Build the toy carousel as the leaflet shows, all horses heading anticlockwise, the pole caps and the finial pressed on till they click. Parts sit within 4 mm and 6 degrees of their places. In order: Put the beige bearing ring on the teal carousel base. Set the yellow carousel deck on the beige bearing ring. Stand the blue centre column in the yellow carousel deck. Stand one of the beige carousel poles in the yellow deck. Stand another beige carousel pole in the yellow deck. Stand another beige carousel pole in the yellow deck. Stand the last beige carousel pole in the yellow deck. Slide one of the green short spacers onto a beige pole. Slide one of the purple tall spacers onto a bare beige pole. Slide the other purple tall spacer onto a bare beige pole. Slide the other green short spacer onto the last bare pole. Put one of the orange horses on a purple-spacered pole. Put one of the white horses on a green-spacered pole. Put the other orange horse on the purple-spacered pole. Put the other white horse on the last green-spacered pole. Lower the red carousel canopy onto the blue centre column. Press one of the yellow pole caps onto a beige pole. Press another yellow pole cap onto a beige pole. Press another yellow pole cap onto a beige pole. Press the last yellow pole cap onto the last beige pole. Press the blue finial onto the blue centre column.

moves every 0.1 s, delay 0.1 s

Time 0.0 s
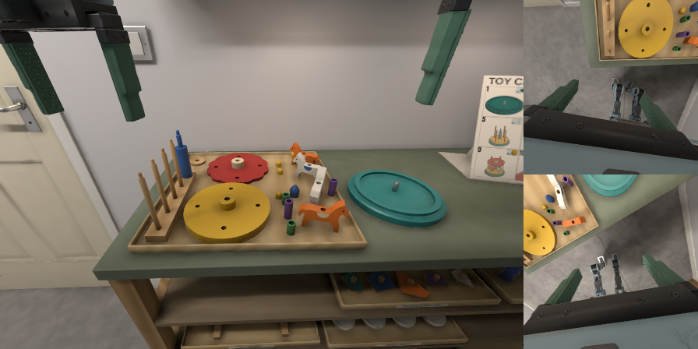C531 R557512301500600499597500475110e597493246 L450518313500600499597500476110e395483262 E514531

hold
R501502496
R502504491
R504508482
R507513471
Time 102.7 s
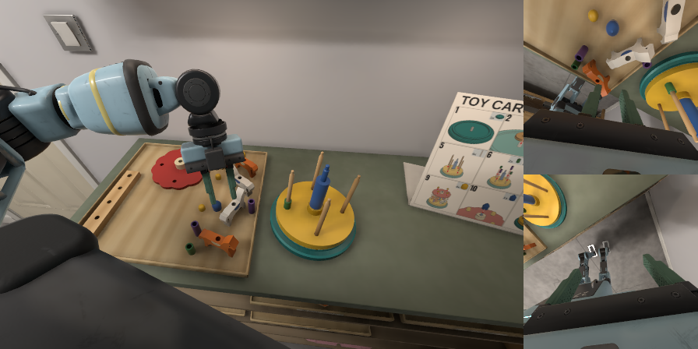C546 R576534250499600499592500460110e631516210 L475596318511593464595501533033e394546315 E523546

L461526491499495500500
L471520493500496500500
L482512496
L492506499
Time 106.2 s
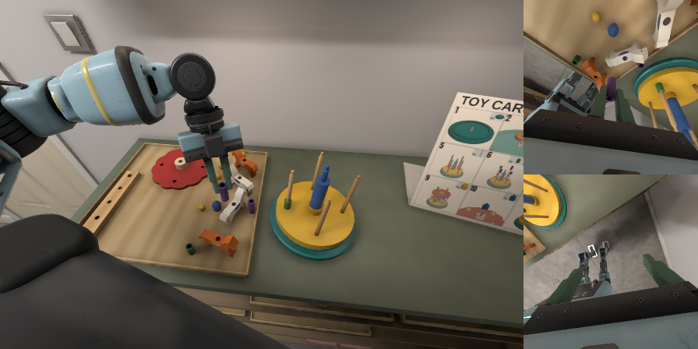C546 R576534250500600499592500460110e631516210 L486584324513592464592502538016e406542321 E523546

L555475521e557485518
L555475521e558484513
L555475521e560484508
L555475521e560483502
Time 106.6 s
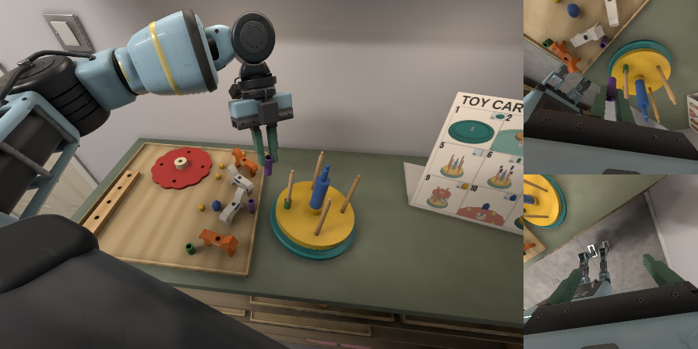C546 R576534250500600499592500460110e631515210 L510573333513592464592502538016e432535327 E523546

L552479520
L548483519501499499500
L540491516
L529499512
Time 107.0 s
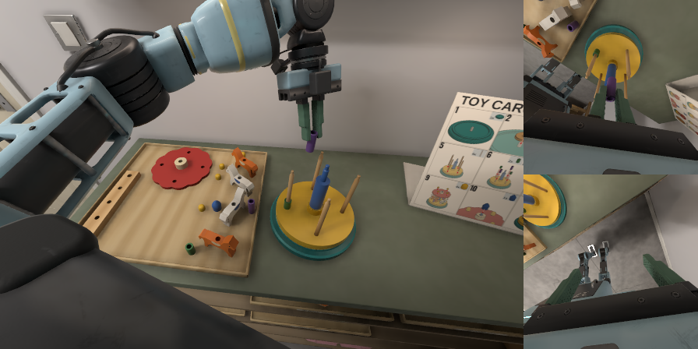C546 R576534250500600499592500460110e631516210 L531566341514592464592501539016e457530324 E523546

L516506507
L506508504
L501506502
hold
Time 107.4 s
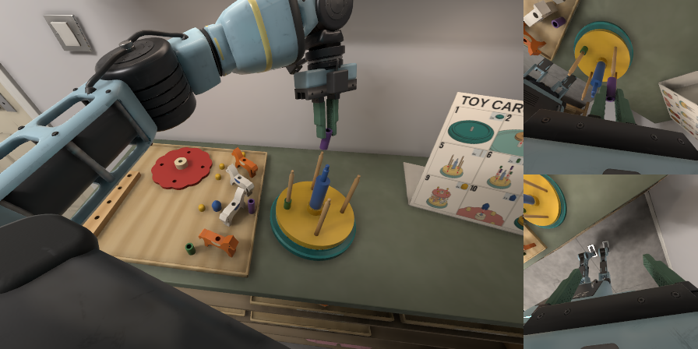C546 R576534250500600499592500460110e631516210 L536568342514592465592501539016e463531323 E523546

hold
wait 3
L500501501
L500502501
L500504500
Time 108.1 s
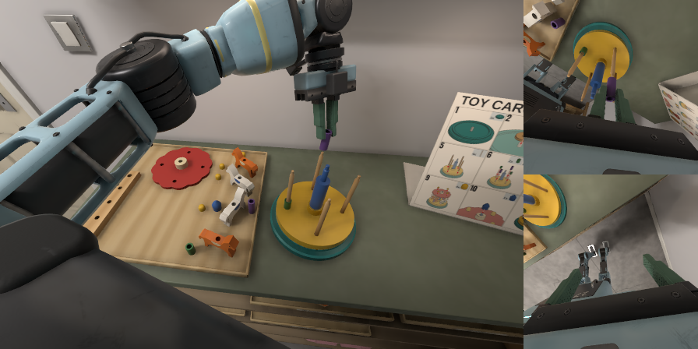C546 R576534250500600499592500460110e631516210 L536569343514593465592501539016e463531323 E523546

L500505500499500500500
L500505500
L500505500
L500505500
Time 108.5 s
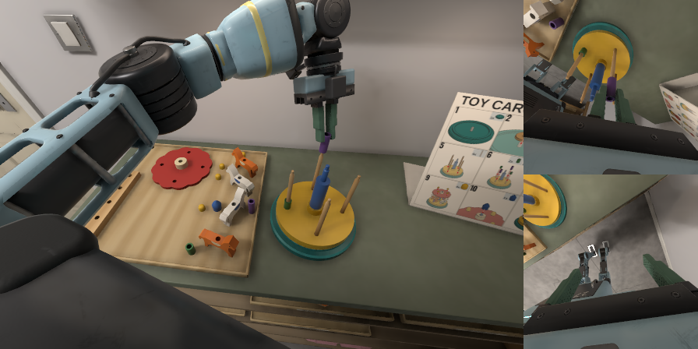C546 R576534250500600499592500460110e631516210 L536571343514592464592501539016e463532323 E523546

L500505500
L500505500
L500505500
L500505500
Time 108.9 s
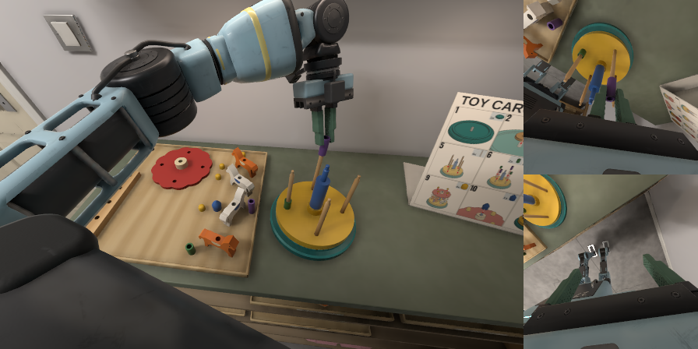C546 R576534250500600499592500460110e631516210 L536573343514592464592501539016e462534323 E523546

L500505500
L500504500
L500502500
L500501500
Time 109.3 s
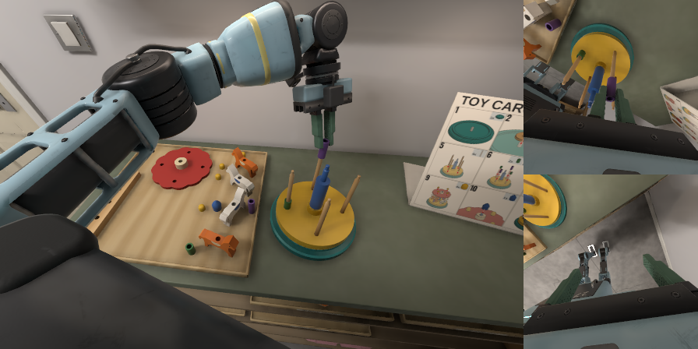C546 R576534250500600499592500460110e631516210 L536575343514592464592501539016e462535323 E523546

hold
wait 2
L500503500
L500508501
L500515501
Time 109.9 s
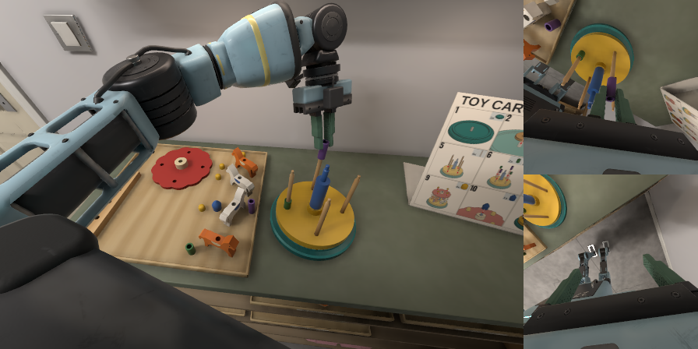C546 R576534250500600499592500460110e631516210 L536576343514592464592501539016e462536324 E523546

L500520500
L500526500e495510501
L500529500
L499531500
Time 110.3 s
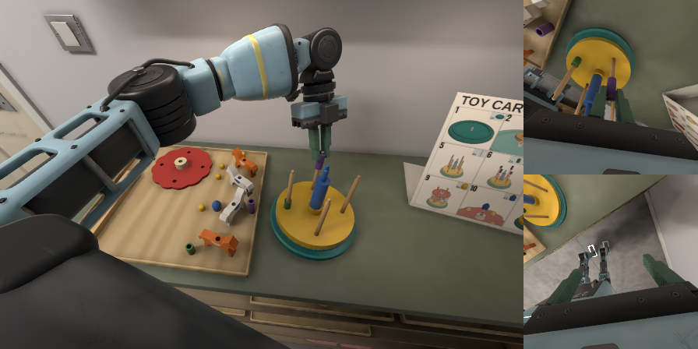C546 R576534250500600499592500460110e631516210 L536587343514592464592501539016e461540324 E523546

L500530500
L500528500
L500524500
L500519500
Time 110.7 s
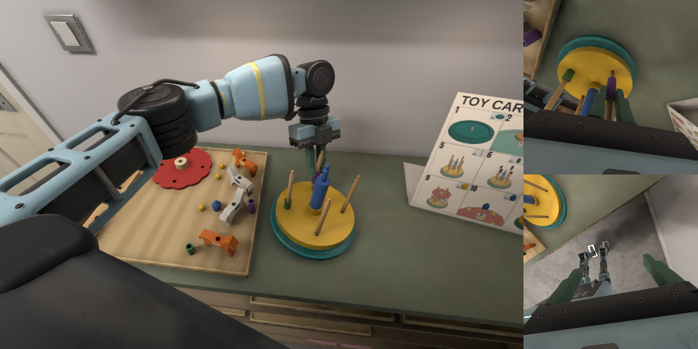C546 R576534250500600499592500460110e631516210 L536599343514592464592501539016e460547324 E523546

L500514500
L500507501
L500503501
hold
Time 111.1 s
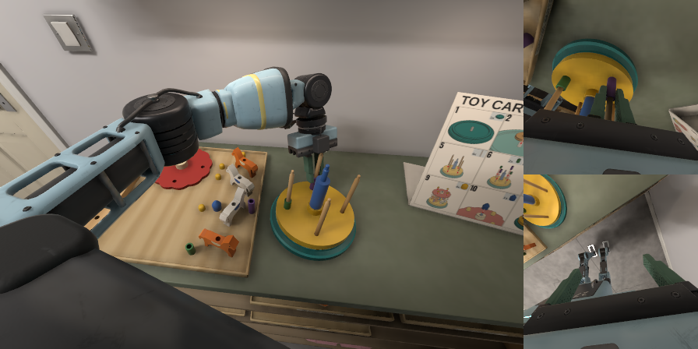C546 R576534250500600499592500460110e631516210 L536603343514592464592501539016e461549324 E523546

L500501501
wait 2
L500500500501500500515
L500500500501500500514
hold
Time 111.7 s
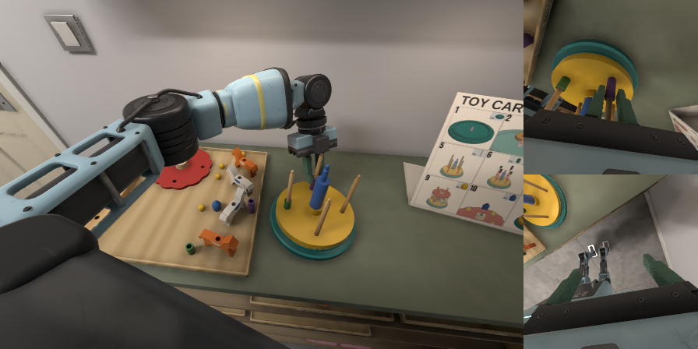C546 R576534250500600499592500460110e631516210 L535603343514592464592501539031e460549324 E523546

hold
L500499500
L500494500
L500485500
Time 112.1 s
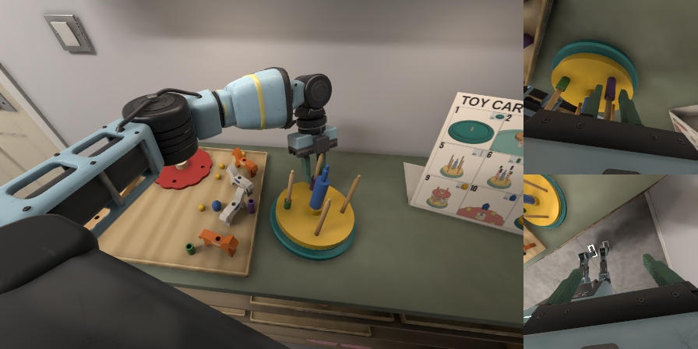C546 R576534250500600499592500460110e631516210 L535602343514592464592501539030e460549324 E523546

L500471500e500482501
L500459500
L500449499
L500447499500502500500
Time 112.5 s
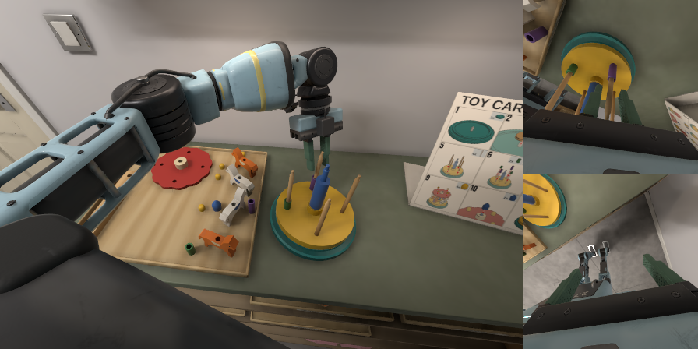C546 R576534250500600499592500460110e631516210 L536585343514592465592501539030e460540324 E523546

L497454499502506499500
L493465497504512498500
L488481497507519498500e491485500
L486493496509524497500
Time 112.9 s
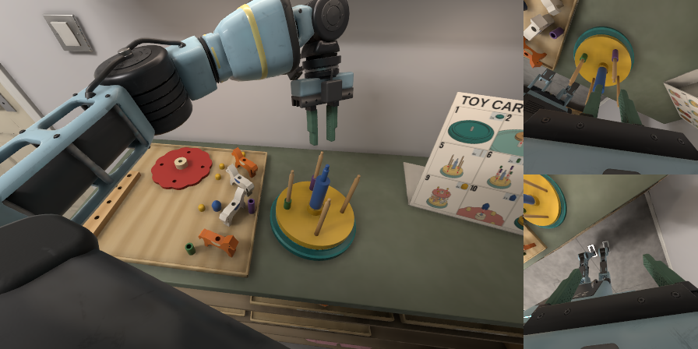C546 R576534250500600499592500460110e631516210 L533570342511594468597496522030e459531324 E523546

L484502495509528497500
L483505495509530497500
L483506495508531498500
L483505495508531499500e485498502
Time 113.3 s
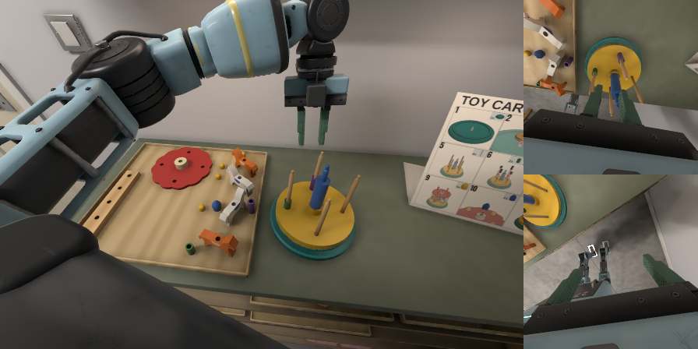C546 R576534250499600499592500460110e631516210 L526571340503597478597492477030e452531325 E523546

L483506496508531500500
L483505496507532501500
L482506495506532502500
L482505495505532502500
